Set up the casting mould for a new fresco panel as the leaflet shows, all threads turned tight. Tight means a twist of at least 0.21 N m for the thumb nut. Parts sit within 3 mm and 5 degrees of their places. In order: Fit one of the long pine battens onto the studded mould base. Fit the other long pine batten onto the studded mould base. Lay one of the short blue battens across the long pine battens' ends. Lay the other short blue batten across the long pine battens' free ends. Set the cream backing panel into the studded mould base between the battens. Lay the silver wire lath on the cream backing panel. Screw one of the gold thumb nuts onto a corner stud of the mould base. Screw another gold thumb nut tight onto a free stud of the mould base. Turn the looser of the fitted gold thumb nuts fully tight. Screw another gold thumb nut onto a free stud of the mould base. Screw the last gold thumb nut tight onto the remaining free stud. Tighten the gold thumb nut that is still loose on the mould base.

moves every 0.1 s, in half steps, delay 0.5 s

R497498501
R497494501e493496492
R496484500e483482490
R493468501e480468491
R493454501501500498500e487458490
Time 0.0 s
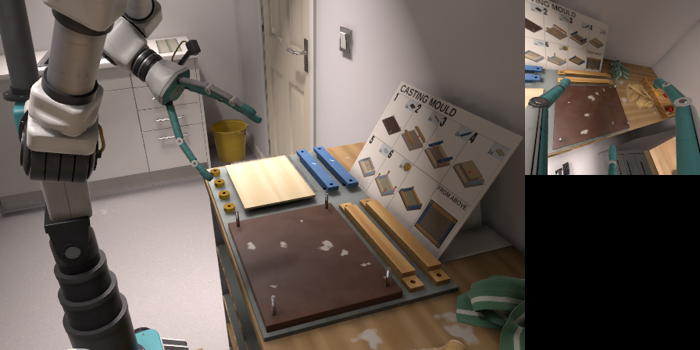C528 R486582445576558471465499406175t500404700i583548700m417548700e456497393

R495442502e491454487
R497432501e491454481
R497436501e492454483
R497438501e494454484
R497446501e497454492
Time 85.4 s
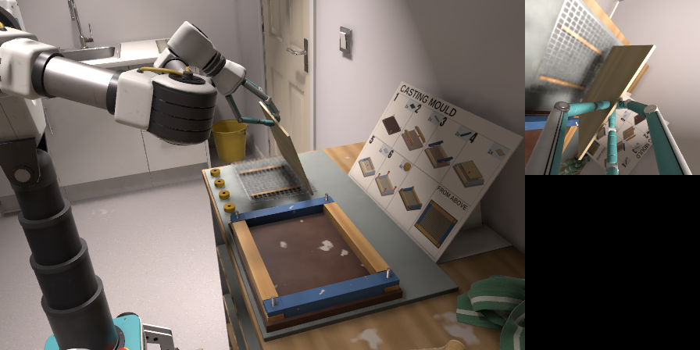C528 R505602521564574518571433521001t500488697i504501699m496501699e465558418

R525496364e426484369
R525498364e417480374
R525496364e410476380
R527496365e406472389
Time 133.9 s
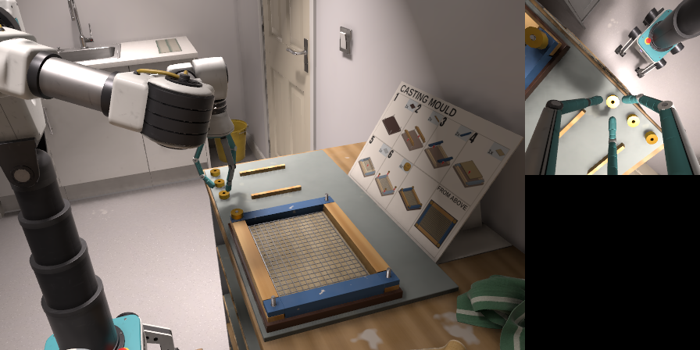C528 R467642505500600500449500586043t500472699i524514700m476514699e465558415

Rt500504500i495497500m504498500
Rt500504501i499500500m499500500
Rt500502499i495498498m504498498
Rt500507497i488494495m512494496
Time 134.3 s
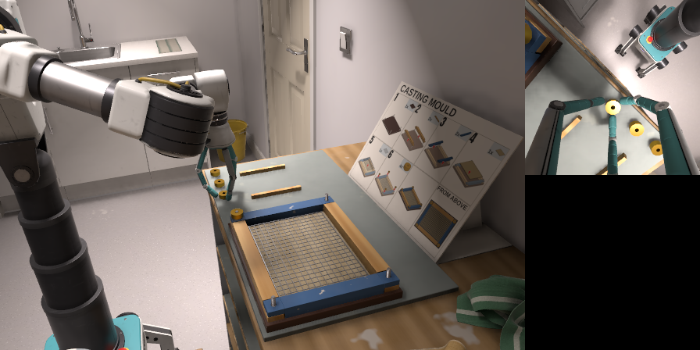C528 R467649505500600500449500586032t500477699i519511700m480512699e464562415

Rt500511496i482489493m519490494
Rt500512496i482489493m519490494
R497496501t500512496m517490494
R499484502
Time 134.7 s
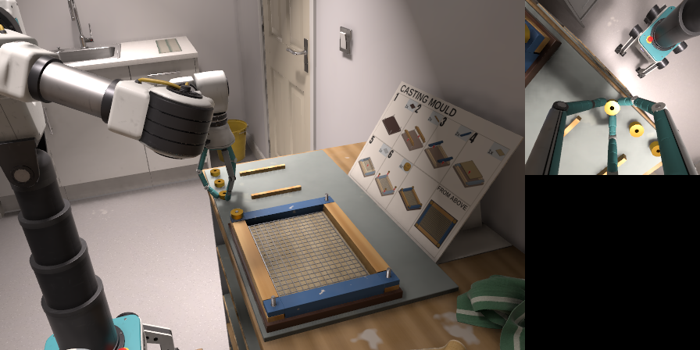C528 R467649505500600500449500586026t500480700i516509700m482511700e464562415

R503466499500496500500
R519440493500482500500
R541422483498464499500
R578424470498434499500
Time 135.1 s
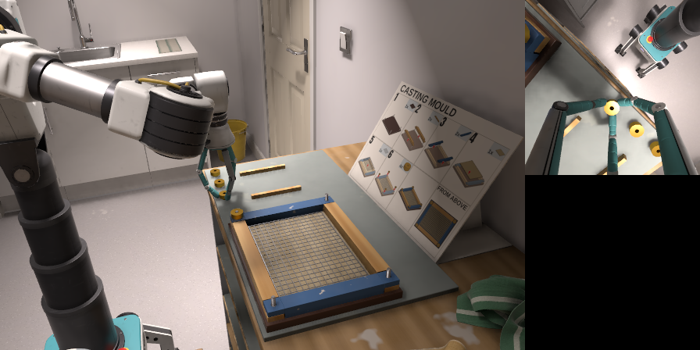C528 R467649505500600500449500586023t500481699i514508699m484510699e464562415

R610438458498408499500
R632460448500388500500e501448470
R640478445500380500500e501456478
R642488444500378500500
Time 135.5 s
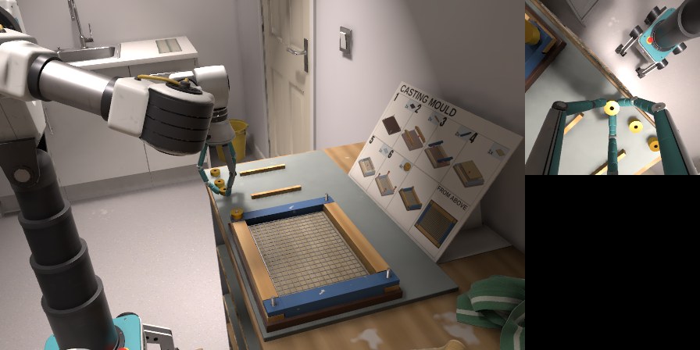C528 R468645505500600501446499584023t500481698i514508699m484510699e464560414

R641492446501378498500
R641492446501378498500
R640492445499376497500
R621494452499392497500
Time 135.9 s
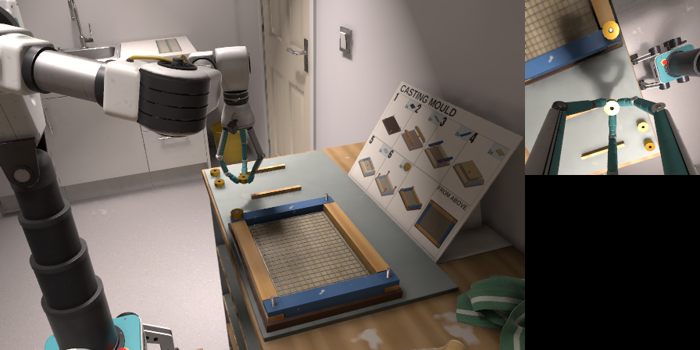C528 R485634498500600500414500551023t500481698i514508699m484510699e465550410

R592494463499416497500i484489493e508492526
R555494477501448498500
R525494489
R507496499501490498500
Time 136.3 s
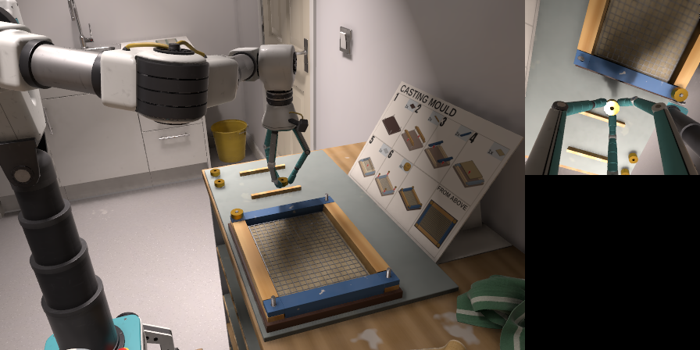C528 R509632489499600500402499482023t500481698i514508699m484510699e466545409

R499498502499498497500
hold
hold
R497496501500498500500
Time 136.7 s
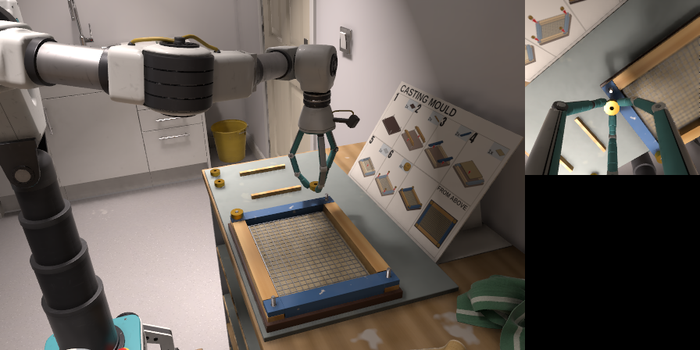C528 R527632481499600500425499434023t500481698i514508699m484510699e467544414

R507496499500494500500
R517498497500488500500
R521500497500486500500
R517504497500488500500
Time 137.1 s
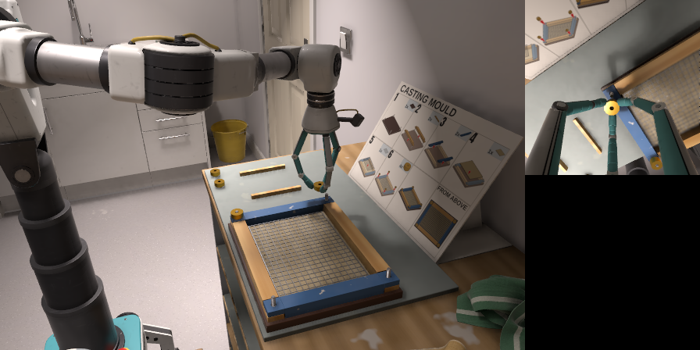C528 R529632481500600500428500431023t500481698i514508699m484510699e467544414

R509506500
R503508499
R500510500
R497512501
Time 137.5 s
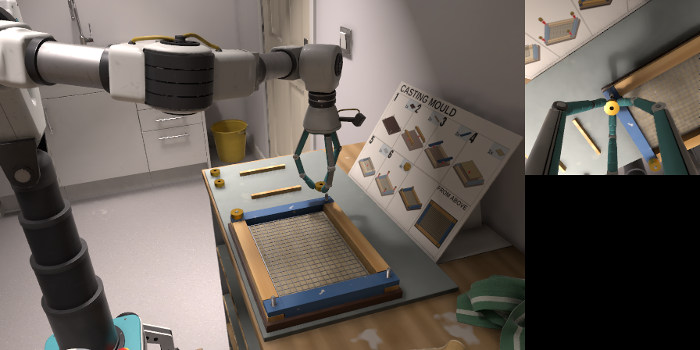C528 R530632480500600500430500429023t500481698i514508699m484510699e467544415

R497518501
R496520500
R496516500
hold
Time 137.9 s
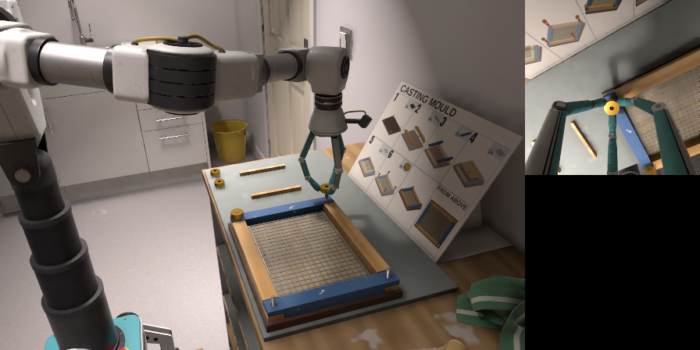C528 R533633480500600500434500425023t500481698i514508699m484510699e468545416

hold
hold
R497498501500550500500t500519494i477485490m524486490
R497498501500600500500t500521493i475484489m526484489e502502505
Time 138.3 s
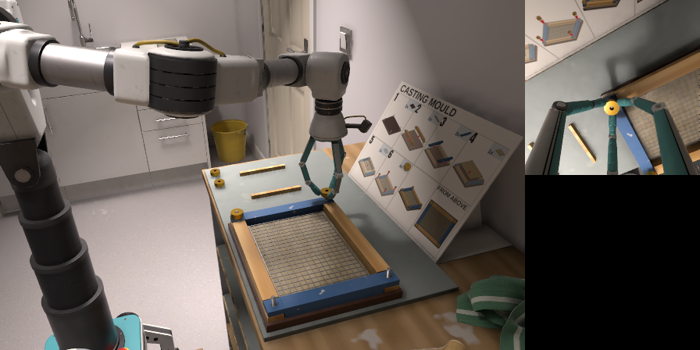C528 R533637480500600500434500425023t500481698i514508699m484510699e467546417

R497498501500638500500i474484488
R497498501500648500500
R499498502498652499500m525483488e498508504
R499498502498652499500
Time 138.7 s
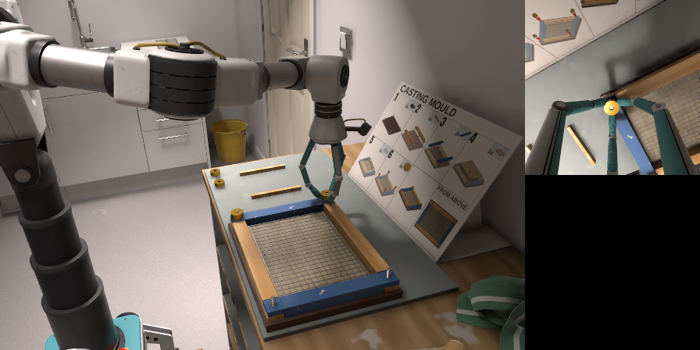C528 R533638480500600500433500426023t500481699i514507699m484509699e467547417

R499498502498652499500m525482488e500504504
R498498499500652500500
R498498499500654500500
R499498497500654500500e499508502
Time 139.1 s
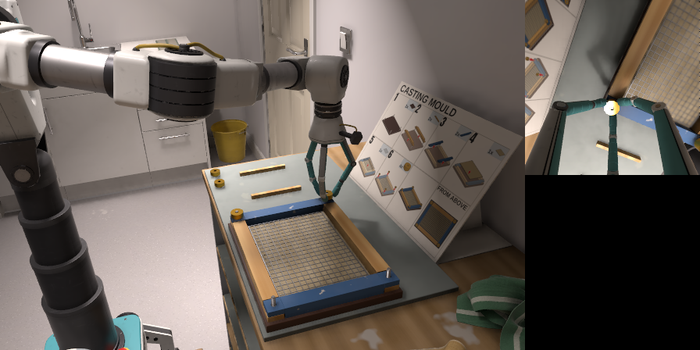C528 R532638480500600500400500493022t500482698i515507699m485510699e467548417

R499498497500652500500
R499498497500652500500
R499498497500652500500i473484488m524481489e501506503
R499498497500654500500
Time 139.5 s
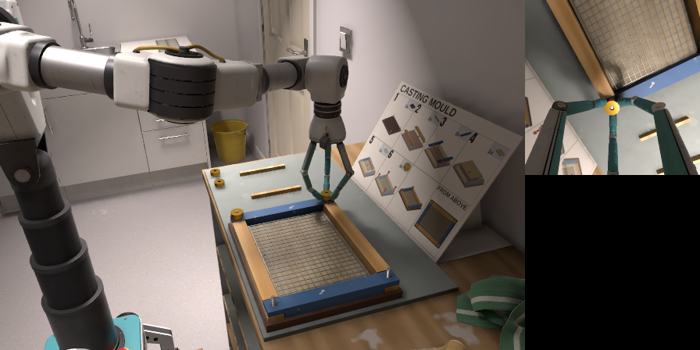C528 R532638480500600500432500574022t500482698i515507699m485510699e467548417

R499498497498654499500
R497498497500654500500
R497498497499652502500e501510507
R497498497499652502500
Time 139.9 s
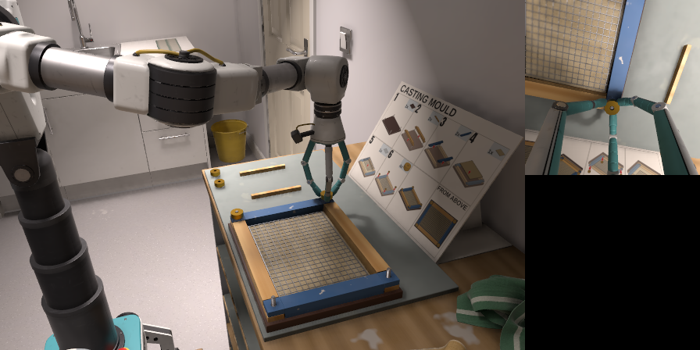C528 R533638480500600501516499599022t500482698i515507699m485510699e467550417

R496498498499652502500
R496498498500652500500e499510502
R495498497500652500500
R495498497500652500500m523481489
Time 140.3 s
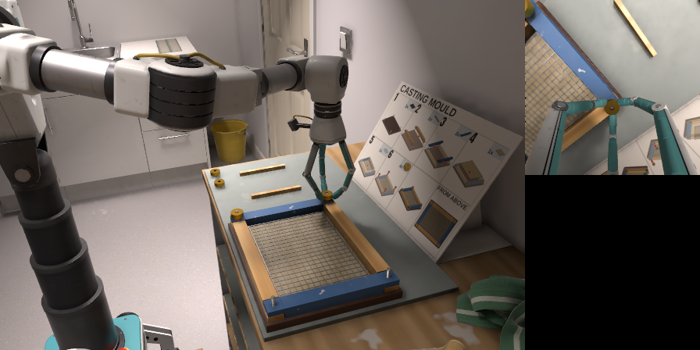C528 R533638480500600500587499549022t500482698i515507699m485510699e467551417

R496498500500654500500e500512504
R496498500500654500500
R496498500499652502500
R496498500499644502500t500516495i480488492m518486492e497512505
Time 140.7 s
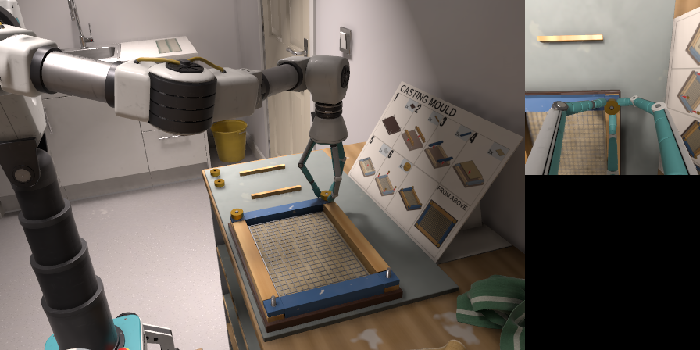C528 R533638480500600500593500462022t500481698i515507699m485509699e466553417

R497498503500606500500t500505499i493496498m506495498
R497498503498560499500t500499500i501500500m500501500
Rt500499500i501501500m499501500
R497498501500506500500t500499500i501501500m499500500
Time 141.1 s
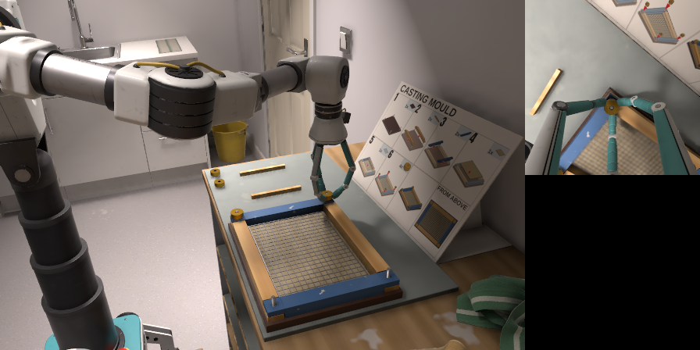C528 R533638480500600500528500404022t500481698i514507699m485509699e466555416

R497498501t500498500i501501500m498500500
Rt500497500i502502500m497501500
Ri502501500
R497498503500492500500i504503500m498501500
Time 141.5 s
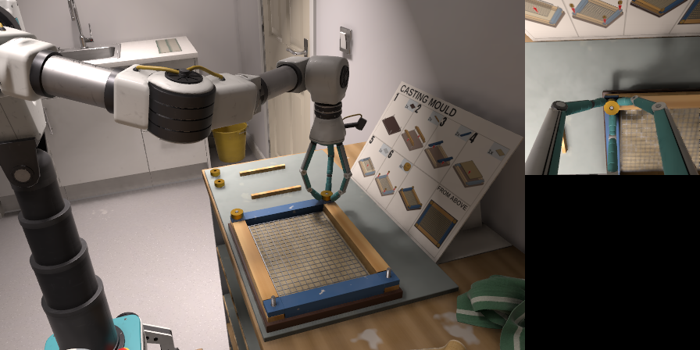C528 R533638480500600500471500404026t500479699i516508700m483511699e466556417

R497498501500450500500
R497496501500402500500
R497496501500366500500t500499501m499500500e504486502
R497496503500352500500
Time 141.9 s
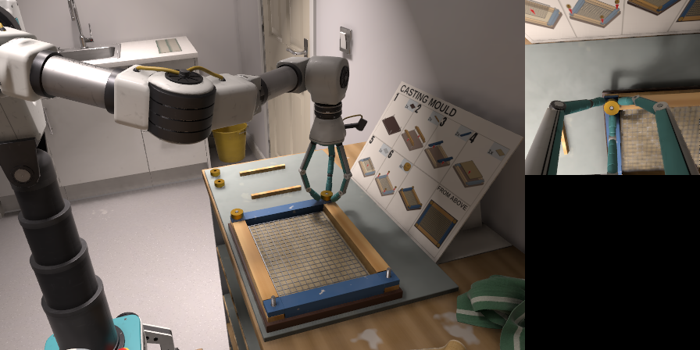C528 R533638480500600500470500405031t500477699i518510700m481511699e466556417

R497496501501348498500
R497496501501348498500e504488502
R497496501500348500500
R497496501500348500500
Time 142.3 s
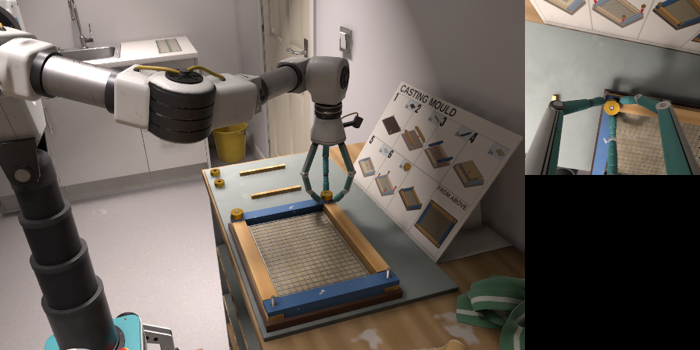C528 R533638480500600500503500400035t500476699i521512700m479512699e466556417

R497496503500348500500e503490503
R497498501500348500500
R497496501501348498500
R497498501500348500500e501492503
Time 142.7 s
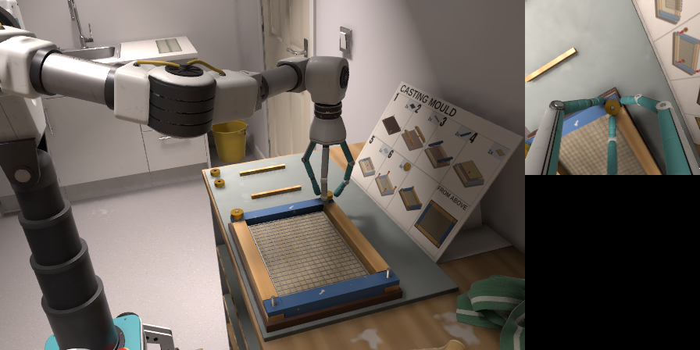C528 R533638480500600500580500440037t500475700i522512700m479512699e466554417

R497496501500348500500
R497496501498348499500
R497496501500348500500e501492503
R497498501500348500500
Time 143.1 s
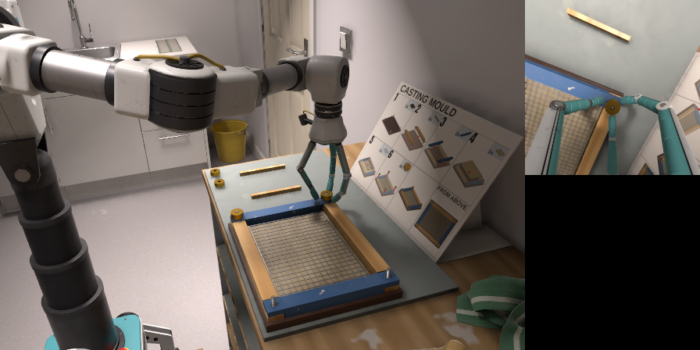C528 R533638480500600500597500525037t500475700i522512700m479512699e467552417

R497498501500348500500
R497498503500348500500e502496505
R497498503501348498500
R497496501501348498500e505492504
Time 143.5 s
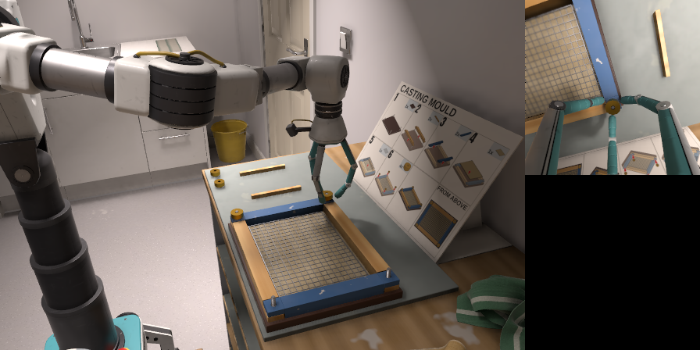C528 R533638480500600500541500591037t500475700i522512700m479512699e467550417

R497496501500348500500
R497496501500348500500
R497498501500348500500e501492503
R497498501501348498500
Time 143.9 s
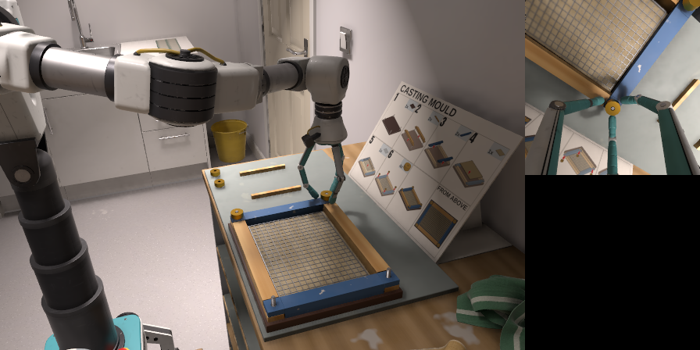C528 R533638480500600500454500589037t500475700i522512700m479512699e467550417

R497496501501348498500
R497496501500356500500t500504500i497499500m502499500
R497496501500396500500t500506500i495498500m504498500
R497498501500442500500t500506500i495498500m504498500
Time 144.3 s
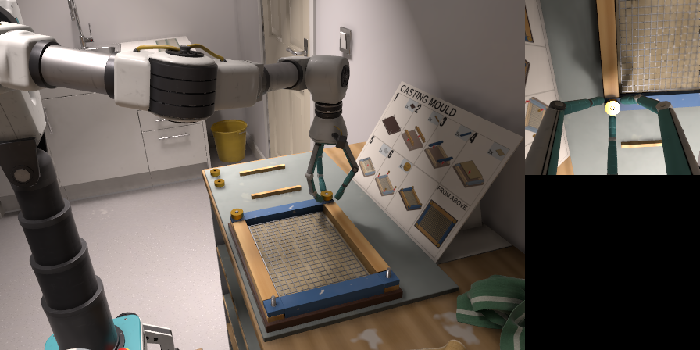C528 R533638480500600500402500520037t500475700i522512700m479512699e467548417

R497498503501478498500t500504500i496497500m504498500
Rt500503499i498498499m502499499
Rt500508497i492495497m508495497
Rt500512495i486492494m514492495
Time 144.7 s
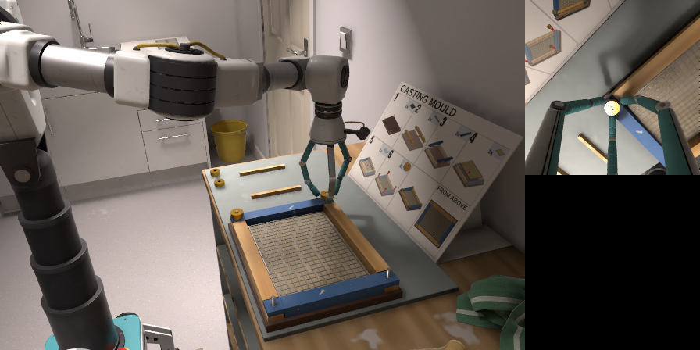C528 R533638480500600500422500438033t500478700i520511700m480512699e467547417

Rt500513496i484491494m515491495
R496496500500508500500t500515495i482489493m518490493
R496496500500550500500t500516495i479489492m520488492e504496506
R496496500500598500500t500517494i478489491m521487491
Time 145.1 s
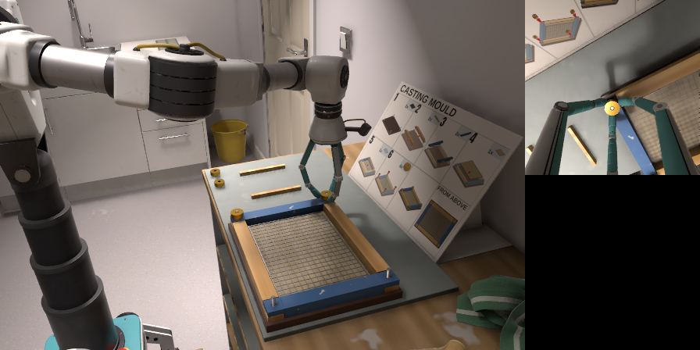C528 R533638480500600500433500426026t500481700i517510700m483510699e467547417

R497496501500634500500m520487492
R497496501500648500500e499506502
R497496501500650500500m521486491
R497496503500652500500
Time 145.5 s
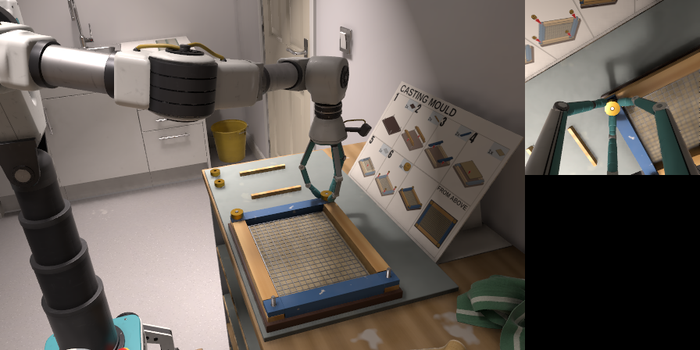C528 R533638480500600500431500427023t500483699i516508699m484510699e467548417

R497496503500652500500t500517494i477489491e500506504
R497496503500652500500
R497496501500652500500
R499496502500652500500i476489491m522485491e500508504
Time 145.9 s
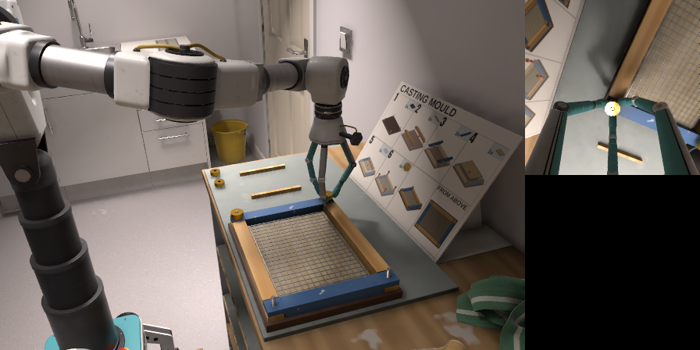C528 R533638480500600500400500494022t500483698i515508699m484510699e467548417

R499496502500652500500
R499496502500652500500
R499496502500652500500e500506504
R499496502500654500500i475490491m521484491
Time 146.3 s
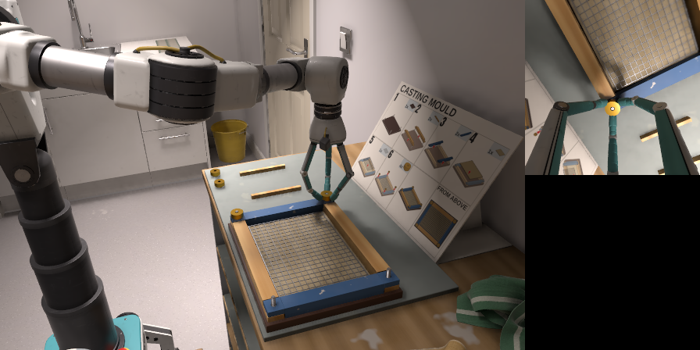C528 R533638480500600500433500574022t500483698i515509699m484510698e467548417

R500496500500654500500
R500496500500654500500e499510502
R500496500500652500500
R500496500500652500500
